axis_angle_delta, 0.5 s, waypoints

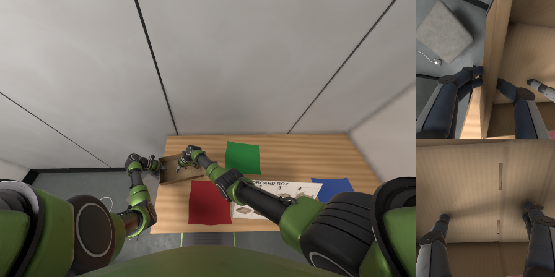R 484 151 16, 0 0 -100, 27 -96 0, 126, tips 0 -75 146, 12 74 146, -12 74 146. L 457 331 23, 2 -11 -99, 21 -97 11, 4, tips 0 11 143, 12 -11 146, -12 -11 145. Base. Camera 101 1 967, 56 0 -83, -1 -100 0

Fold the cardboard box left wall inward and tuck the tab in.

right position: -0.4 -0.4 -1.3; rotation: -0.84 0.50 -0.22 0.6; gripper: 11.7; thumb: 0.0 0.6 0.2; index: 0.0 -0.6 0.2; middle: 0.0 -0.6 0.3
left position: 0.1 -0.2 -0.4; rotation: 0.98 0.22 0.01 6.4; gripper: 0.0; thumb: 0.0 -1.2 -0.5; index: 0.0 1.8 -0.8; middle: 0.0 1.7 -0.8
base: 0.0 0.0 0.0
